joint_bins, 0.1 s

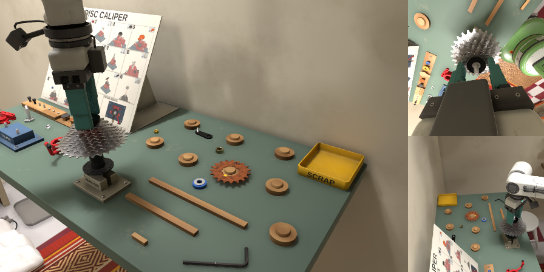R joints -103 74 105 121 -68 -86 18, 580 206 154, 0 0 -100, -63 -78 0, 49. Torso joints 545. Base. Camera 363 -317 395, 60 63 -48, 71 -70 -2

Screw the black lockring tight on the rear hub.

126 121 123 128 131 119 87 134 128 128 128 128
